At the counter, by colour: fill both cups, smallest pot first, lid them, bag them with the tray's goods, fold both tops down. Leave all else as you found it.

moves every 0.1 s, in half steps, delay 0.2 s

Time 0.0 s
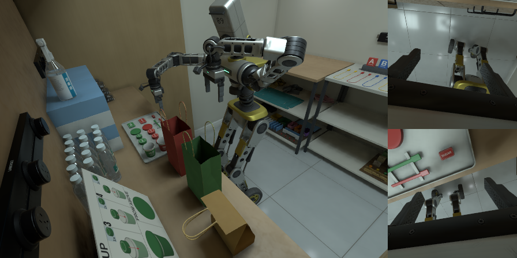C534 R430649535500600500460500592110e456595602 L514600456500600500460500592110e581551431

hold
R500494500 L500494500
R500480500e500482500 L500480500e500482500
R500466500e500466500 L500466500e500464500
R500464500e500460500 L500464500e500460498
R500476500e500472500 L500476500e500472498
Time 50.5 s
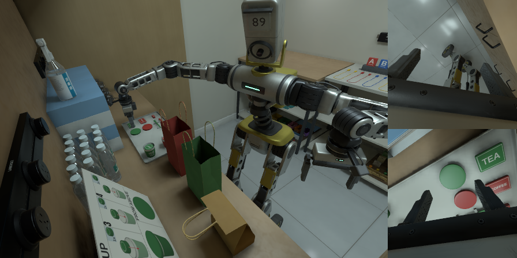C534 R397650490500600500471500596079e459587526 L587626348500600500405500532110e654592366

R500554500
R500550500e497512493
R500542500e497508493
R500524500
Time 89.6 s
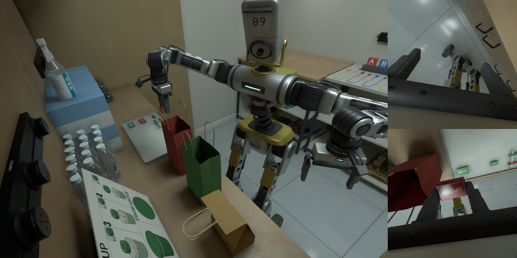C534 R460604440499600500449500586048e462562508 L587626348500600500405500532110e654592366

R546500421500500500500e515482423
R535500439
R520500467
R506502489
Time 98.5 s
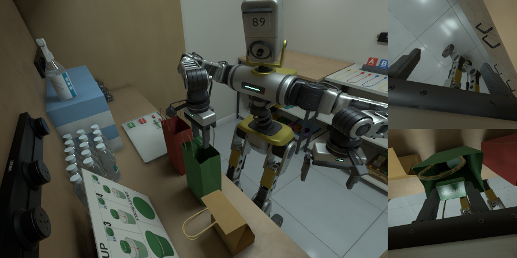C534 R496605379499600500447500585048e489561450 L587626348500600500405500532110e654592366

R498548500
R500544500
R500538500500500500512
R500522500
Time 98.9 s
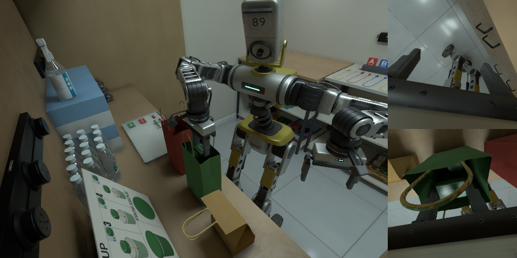C534 R496615379500600500447500585048e486565450 L587626348500600500405500532110e654592366

hold
hold
hold
hold
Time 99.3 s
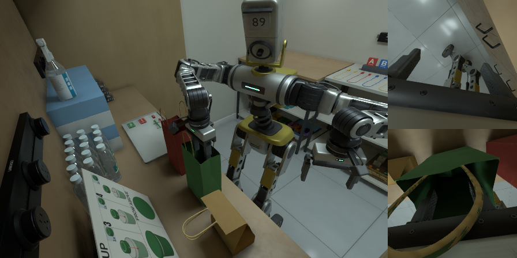C534 R496617379500600500447500585060e486566450 L587626348500600500405500532110e654592366

R500496500
R500472500
R500446502
R496432510
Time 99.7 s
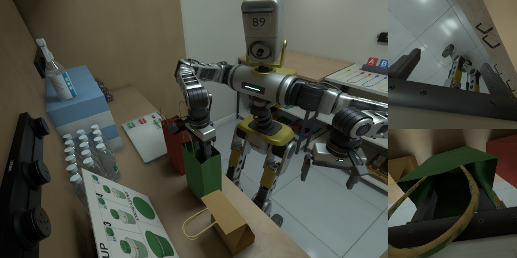C534 R496615379500600500447500585060e486565450 L587626348500600500405500532110e654592366

R488436522
R469462550e467470549
R453490577e440476579
R444502594
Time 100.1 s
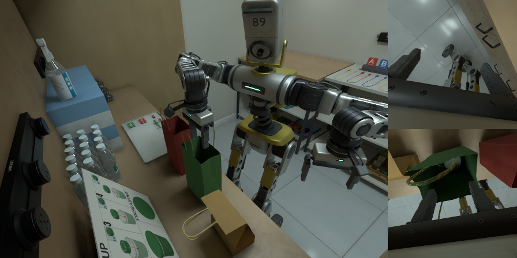C534 R493603384500600500447500585060e485559455 L587626348500600500405500532110e654592366

R443504596
R446500594
R448500595
R447500597
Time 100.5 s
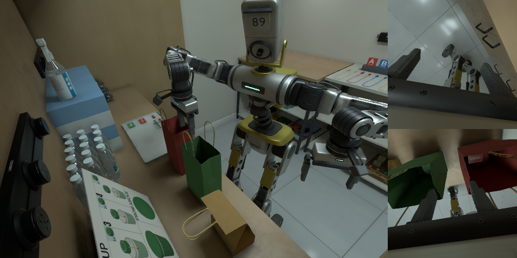C534 R479603407500600500447500585060e471557475 L587626348500600500405500532110e654592366

R445502596e472506597
R444500594e478508594
R444500592e482514592
R444502592e489518591
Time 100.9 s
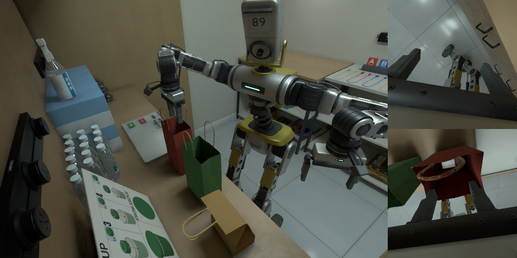C534 R469604424500600500447500585060e464559496 L587626348500600500405500532110e654592366

R446504592
R451508589500506500500
R453516583500512500495
R461524577500524500500
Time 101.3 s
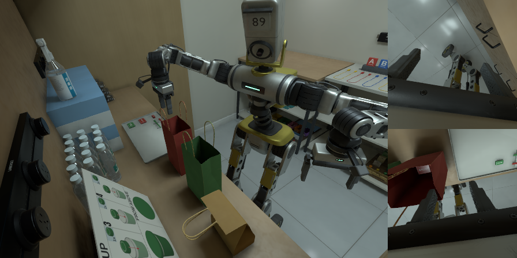C534 R457605444500600500449501586060e462564515 L587626348500600500405500532110e654592366

R466530571502534500490
R468534570502538500500
R470536568502538500496
R470538568500538500500e517528556
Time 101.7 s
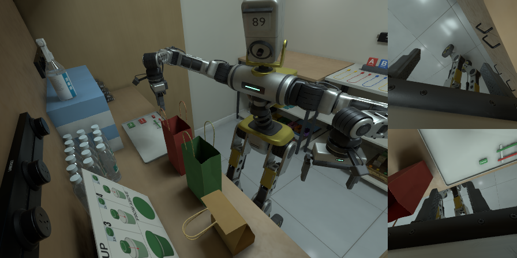C534 R449611460500600500469500595050e463571529 L587626348500600500405500532110e654592366

R470540568500538500496
R470538568500538500500
R470538568502538500496
R470538568502538500500
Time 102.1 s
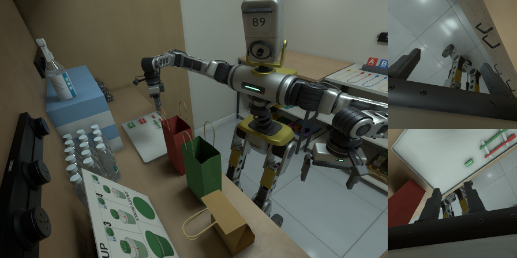C534 R443619474500600499496501600042e467578541 L587626348500600500405500532110e654592366

R470538568500540500496
R470538568500540500500
R468538568500538500495
R468538568500538500500
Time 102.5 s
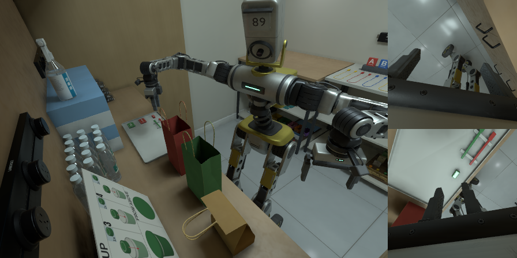C534 R437627489500600500525500597034e472586550 L587626348500600500405500532110e654592366

R470540568500538500500
R470540568502538500500
R470538568502538500500
R470538568500538500500
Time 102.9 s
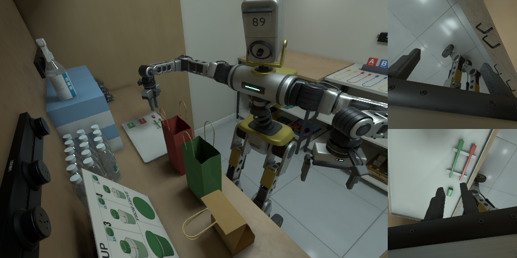C534 R430636504501600500551500586029e478591557 L587626348500600500405500532110e654592366

R470538570500538502500
R470538568500538500500
R471538566500536500500
R474534558502532500500
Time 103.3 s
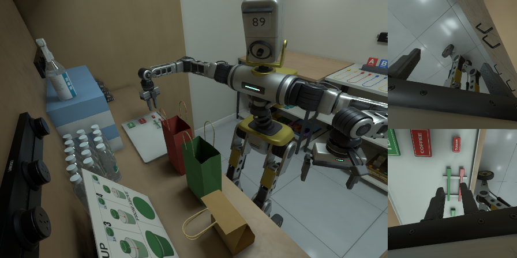C534 R423645520501600499576500565029e482594561 L587626348500600500405500532110e654592366

R480526547502526500500e506508503
R487514526500516502500e506510501
hold
hold
